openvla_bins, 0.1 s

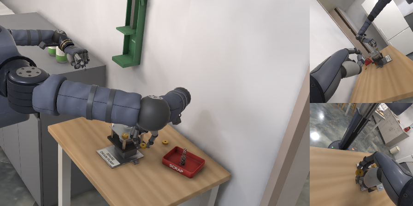R -41 149 1375, -12 86 50, -99 -8 -10, 17, tips 15 31 124, 23 64 125, 5 62 125, -10 43 56, -22 41 51. L -321 -134 1673, 34 94 1, -59 21 78, 0, tips 32 -78 95, 29 -109 121, 6 -40 64, -10 -38 59, -22 -37 55. Camera 958, 12 -86 -50

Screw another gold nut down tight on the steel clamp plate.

129 116 131 131 103 114 4 128 128 128 128 128 128 128 128 128 128 128 128 128 128 128 128 128 128 128 128 128 0 128 128 128 128 128 128 128 128 128 128 128 128 128 128 128
